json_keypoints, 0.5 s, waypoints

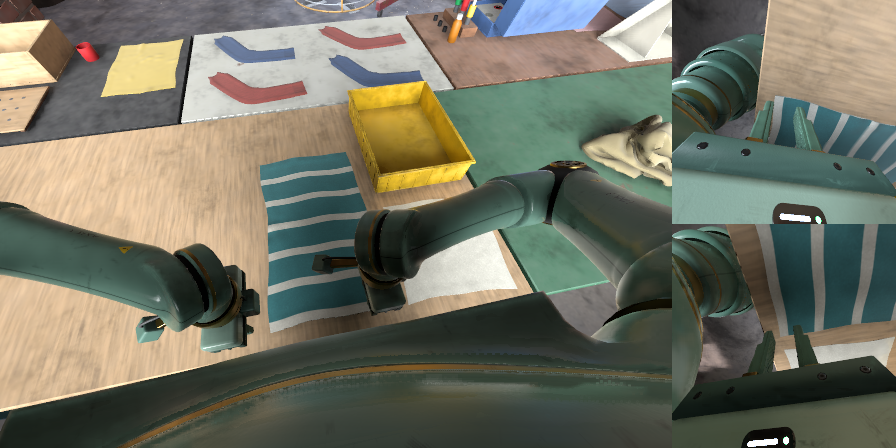R 232 -104 909, -1 0 -100, 100 0 -1, 27. L 229 128 909, 0 0 -100, 100 -1 0, 29. Base. Camera 120 -15 1390, 48 -10 -87, -20 -98 0
{"right": {"points": [232.7, -104.0, 1028.6, 208.1, -103.7, 908.9, 255.0, -103.6, 908.4]}, "left": {"points": [229.0, 127.4, 1028.9, 253.2, 127.4, 908.9, 204.1, 128.0, 909.0]}, "base": [0.0, 0.0, 0.000]}

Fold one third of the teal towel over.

{"right": {"points": [232.2, -102.9, 1028.9, 207.6, -102.8, 909.1, 254.6, -102.8, 908.7]}, "left": {"points": [228.5, 128.1, 1028.9, 252.7, 127.9, 908.8, 203.6, 128.5, 908.9]}, "base": [2.1, -42.0, 0.000]}
